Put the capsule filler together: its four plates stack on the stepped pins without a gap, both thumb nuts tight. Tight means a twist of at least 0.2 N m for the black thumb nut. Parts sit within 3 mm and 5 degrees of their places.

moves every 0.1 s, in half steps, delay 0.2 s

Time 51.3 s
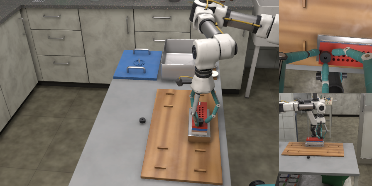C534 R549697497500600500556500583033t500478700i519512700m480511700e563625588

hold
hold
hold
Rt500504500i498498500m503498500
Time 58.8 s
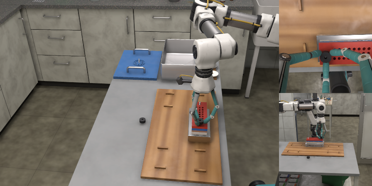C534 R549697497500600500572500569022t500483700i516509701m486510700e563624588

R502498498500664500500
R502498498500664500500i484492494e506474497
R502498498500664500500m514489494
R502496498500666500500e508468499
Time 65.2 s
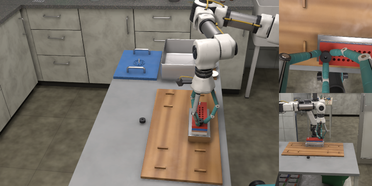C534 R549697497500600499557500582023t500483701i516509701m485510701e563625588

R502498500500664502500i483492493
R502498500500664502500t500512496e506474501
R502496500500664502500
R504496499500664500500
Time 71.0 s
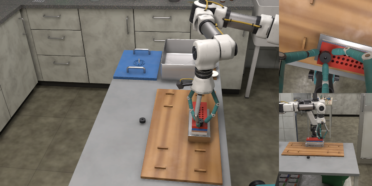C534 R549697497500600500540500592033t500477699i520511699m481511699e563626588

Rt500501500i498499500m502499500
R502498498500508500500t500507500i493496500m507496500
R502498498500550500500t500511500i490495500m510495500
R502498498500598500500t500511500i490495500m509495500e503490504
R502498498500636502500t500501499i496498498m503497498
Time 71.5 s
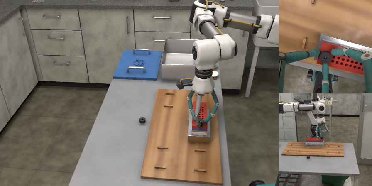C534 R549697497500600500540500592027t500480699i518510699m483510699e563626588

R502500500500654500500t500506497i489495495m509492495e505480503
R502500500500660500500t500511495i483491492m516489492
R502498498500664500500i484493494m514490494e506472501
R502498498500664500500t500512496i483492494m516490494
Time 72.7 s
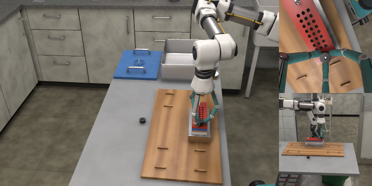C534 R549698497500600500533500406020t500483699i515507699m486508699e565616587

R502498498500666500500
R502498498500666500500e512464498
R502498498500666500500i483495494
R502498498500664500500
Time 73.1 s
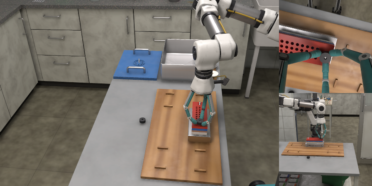C534 R549698497500600500447500415020t500483699i515507699m486508699e566611586

R502498498500664500500e513462494
R502496498500664500500
R502496498500666502500t500510497i485495495m514489494
R502498498500666502500t500512496i483495494m516488493
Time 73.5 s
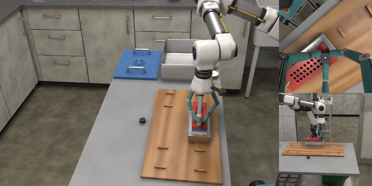C534 R549698497500600500401500488020t500483699i514508699m486508699e568605585

R502498500500658500500t500507498i488498497m510491496e514464489
R502496500500616500500
hold
hold
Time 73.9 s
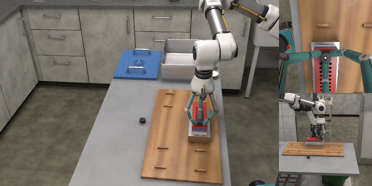C534 R549698497500600500428500570021t500483699i514508699m485508699e570599583

hold
hold
hold
Rt500506498i490497497m509493497
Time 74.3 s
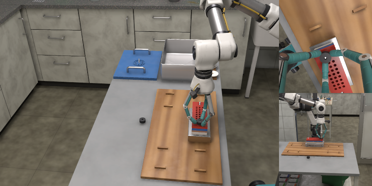C534 R549698497500600500451500587021t500483699i514508699m485508699e571597582

R504496497500492500500t500502499i497499499m503498499
R504496497500452500500t500499500i501500500m499500500
R504498497500404500500t500499500i501501500m499501500e490528512
R502498498500364500500t500498500i501501500m499501500
R502500500500346500500t500497500i502501500m499502500e487540517
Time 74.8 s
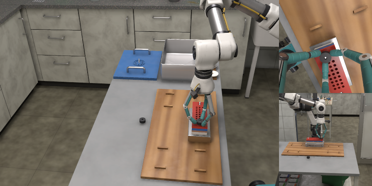C534 R549698497500600500446500584023t500482699i515509699m484508699e570597582

R502498498500338500500t500498500i502501500m498502500
R502498500500336500500i503501500
R502498498500336500500t500499500e488538510
R502498498500336500500
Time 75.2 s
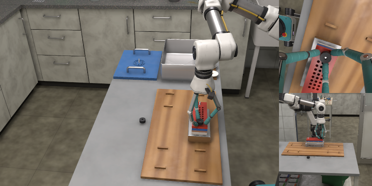C534 R549698497500600500403500523029t500479699i518511700m482510699e568603584

R502498498500336500500
R504498497500336500500t500499501e489538508
R502500500500336500500m499501500
R502498498500336500500e491530508
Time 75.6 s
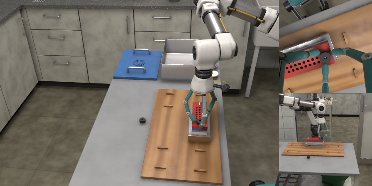C534 R549697497500600500421500438032t500478699i520511700m481511700e567609586

R502498498500334500500
R502498498500334502500
R502498498500334502500e493532507
R504498497500336502500
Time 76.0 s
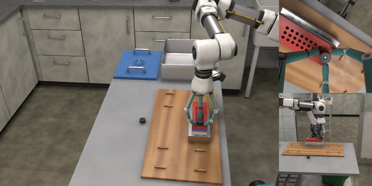C534 R549698497500600500499500400033t500477700i520511700m480512700e565614587

R502498498502336500500e494526503
R502498498502344500500
R502498498500384500500
hold
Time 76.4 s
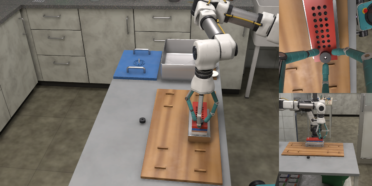C534 R549698497500600500578500437033t500477700i520511700m480512700e564619588

hold
hold
hold
hold
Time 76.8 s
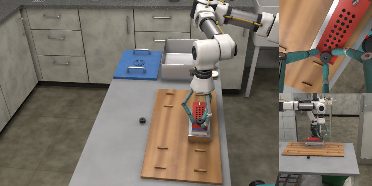C534 R549698497500600500598500481033t500477700i520511700m480512700e564622588

Rt500504500i497499500m503498500
Rt500506500i495497500m504497500
Rt500506500m504497500
R504498497502508500500t500506500i496497500m505497500
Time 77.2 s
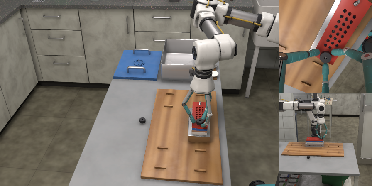C534 R549698497500600500598500483029t500480700i518511700m482511700e564622588

R504498497502550500500t500501500i499500500m505498500e502488500
R504498497500598500500t500505498i495497498m505498498
R504498499500636500500t500514495i484491494m514492494e506476501
R504498499500654502500t500522492i474487489m522485490
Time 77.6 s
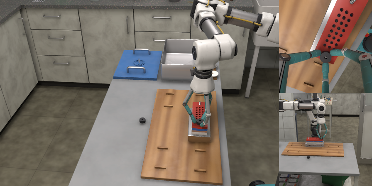C534 R549698497500600500595500470023t500482701i516509700m485509700e564621587

R502498498500660500500t500518494i478492492m517486492
R504498497500662500500t500516494m517485492e508470497
R504496497500664500500i478493492m516485492
R502496498500666500500i478494492m516484492
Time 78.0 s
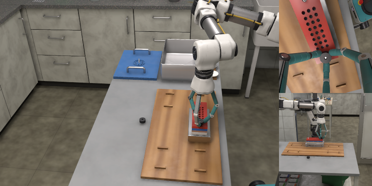C534 R549698497500600500543500410020t500484699i515506699m487510699e564617587

R502496498500666500500t500516495
R502496498500664500500m516483492e510468498
R502496498500654500500t500518494i475493491m518481491
R502496498500640502500t500520493i471492489m521479489
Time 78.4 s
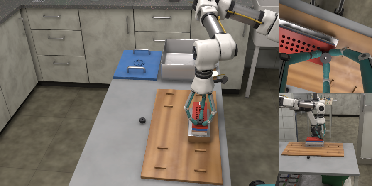C534 R549698497500600500457500410020t500484699i515506699m487510699e566613587

R502496498500620502500t500522492i468492487m522477487
R502496498500600500500i468494487m522475487e508478497
R502496498500576500500i466496487m520474487
R502496498500554500500i466497487m519473488
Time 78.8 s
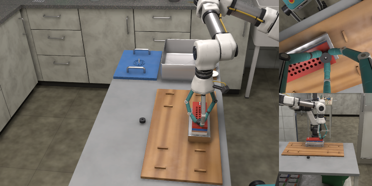C534 R549698497500600500407500462019t500485699i516504699m489512699e567608586

R502496498500540500500i465498487m519472487
R502496498500532500500
R502496498500530500500i465499487m518470487
R502498498500494500500
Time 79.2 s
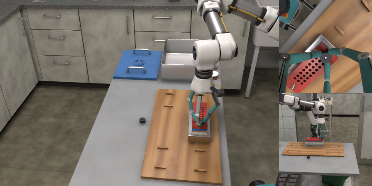C534 R549698497500600500400500492019t500485699i516504699m489512699e568605585

Rt501522492i464501487m517469487
hold
hold
hold
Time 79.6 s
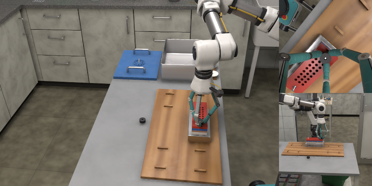C534 R549698497500600500400500492019t500485699i514506699m486510699e567606585

Rt500513495i479498493m513482493
R502496502t500502499i496500499m502497499
R502494502t500499500i501500500m499500500
R502492500t500499500i501501500m498500500
R500480500500500500500t500498500i500502500m498500500
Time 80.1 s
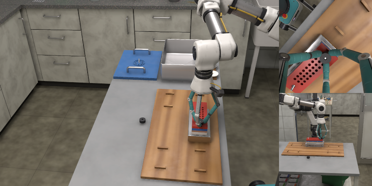C534 R549698497500600500400500490020t500484699i515506699m486511699e567606585

R492466503500494500500t500498500i500502500m498501500
R469462518500470500500t500493500i505505499m494503500
R445468532500442500500t500488500i511508499m489505500e504510522
R424480544500416500500t500488500i510508500
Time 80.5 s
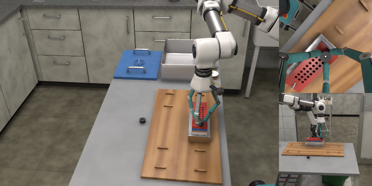C534 R549696497500600500401500490026t500481699i518508700m483511699e568605586

R413490550502398500500m494503500
R411494550502388500500m498501500
R415496549500382500500e494542521
R419498547500380500500e495536517
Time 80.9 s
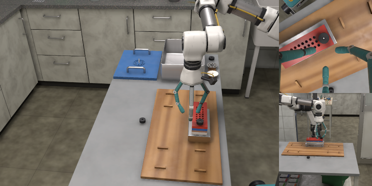C534 R538692504500600500411500454052t500468699i528516699m473516699e568608590

R423498546500380502500e497532515
R424496544500380502500e493534507
R426498543500380502500e493532505
R424498542500380502500e492528499
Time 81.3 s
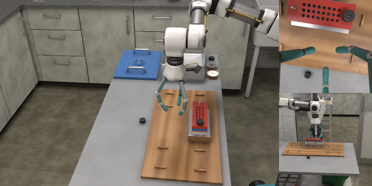C534 R525691511501600500457500410053t500467699i528517699m472517699e567614593

R424500544500380502500
R422502544500380502500
R422510544500380502500
R424528544502380500500e488540488
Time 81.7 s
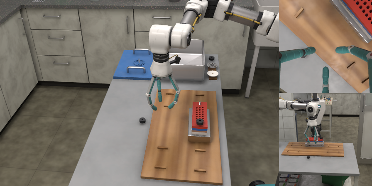C534 R512691519500600500520500402053t500467699i528517699m472517699e566618593

R428546541500382500500e488544488
R441566535500388502500e488546490
R456580528500402502500
R473576517500428502500
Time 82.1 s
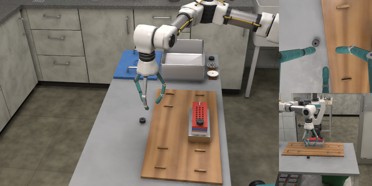C534 R500695526501600500576499434053t500467699i528517699m472517699e564624591

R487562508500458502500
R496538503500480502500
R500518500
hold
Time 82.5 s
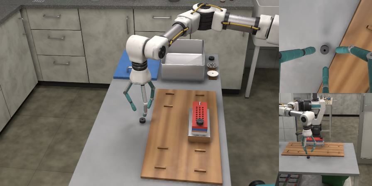C534 R494707530501600500596499473053t500467699i528517699m472517699e563631591

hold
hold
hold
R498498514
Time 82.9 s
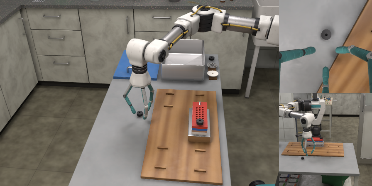C534 R494710530500600500597500477053t500467699i528517699m472517699e563633591

R494498534
R488498557
R484498570
R485498566e511500527
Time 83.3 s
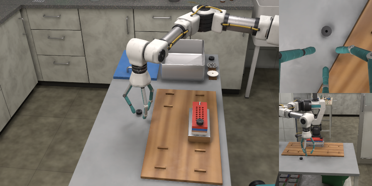C534 R493710532500600500597500476053t500467699i528517699m472517699e563633592

R487498553
R494496534
hold
hold
